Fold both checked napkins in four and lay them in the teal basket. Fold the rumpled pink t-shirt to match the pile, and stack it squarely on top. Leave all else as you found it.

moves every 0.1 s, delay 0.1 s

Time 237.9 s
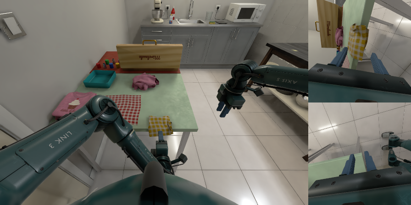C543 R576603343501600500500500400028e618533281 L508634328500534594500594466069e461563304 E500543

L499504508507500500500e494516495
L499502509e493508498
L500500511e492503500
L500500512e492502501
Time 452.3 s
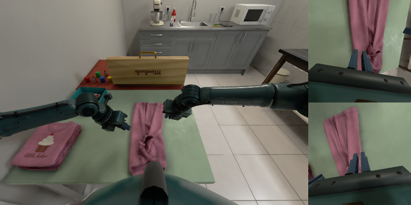C543 R515613343472590533596529502009e598543299 L470614329541589521590464476012e383557278 E500543

R485512479497489507500 L508515510498503496500
R487512483496489507500 L507514509498503496500
R489513489496488507500 L506513507498503497500
R491513493497489506503 L505513506498502497500
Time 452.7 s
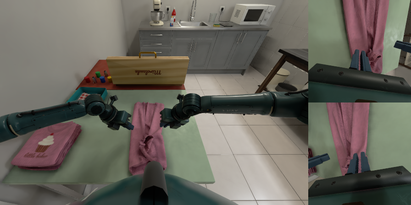C543 R508619335459588522591539516009e600548298 L474620333546587516587459473006e387561281 E500543

R493512497498493504503 L503513504498501498500
R493512498499497501497 L502512503499501499504
R494513500500500500500 L502512502500500500504
R495512500 L503512501
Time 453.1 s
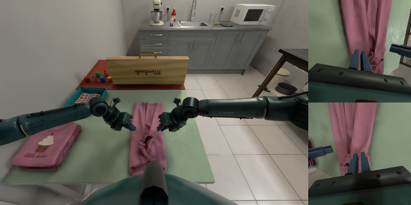C543 R505624333453587516587543523008e599551298 L475625335548587513586456472010e389564282 E500543

R496512500 L502511501500500500497
R496512500 L501510501
R497512500 L501509501
R499510500500500500497 L501509501e502500502
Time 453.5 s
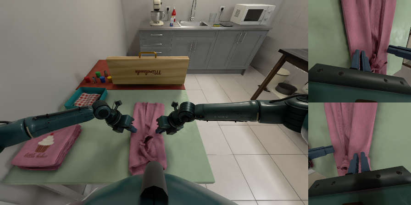C543 R503629333453587517587543522008e596555299 L476630335548587513586456472004e391566283 E500543

R500507500
L500501500
R500500500500500500507
hold
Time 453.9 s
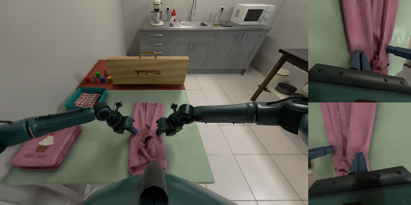C543 R503632333453587517587543522000e595556299 L476632335548587513586456472004e391566283 E500543

hold
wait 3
R502500500
R503500501
R504500501
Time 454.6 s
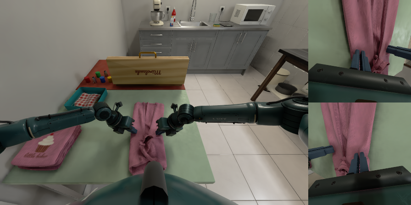C543 R503632333453587517587543522004e596556299 L476632335548587513586456472004e391566283 E500543

R505500501
R505500500
R504500500
R504500500
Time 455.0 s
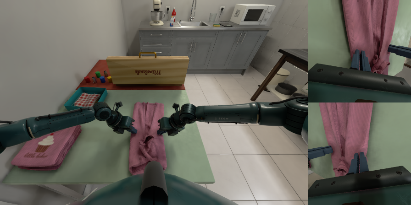C543 R505632334453587517587543522004e597556298 L476632335548587513586457472004e391566283 E500543

R504500500
R505500500
R505500500
R504500500
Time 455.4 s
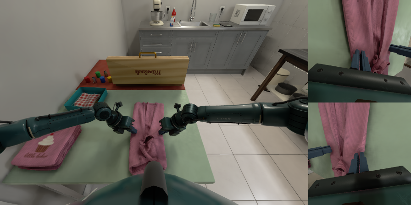C543 R507632334453587517587543522004e598556297 L476632335548587513586456472004e391566283 E500543

R504500500
hold
hold
hold
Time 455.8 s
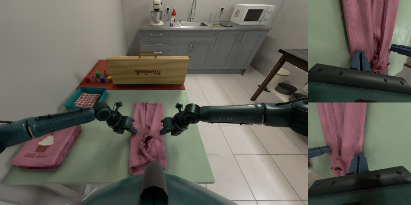C543 R509631334453587516587543522004e600555296 L476632335548587513586457472004e391566283 E500543

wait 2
R499494501 L500501500
R498489500e500492502
R497489500e500492502 L500502500
R496493500e499495502
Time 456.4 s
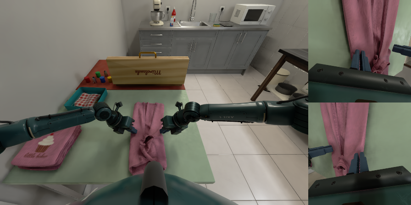C543 R508629334453587517587543522004e600554297 L476632335548587513586456472004e391566283 E500543

R493497500 L500502500
R489499499
R488501499 L500502500
R489502499 L500503500
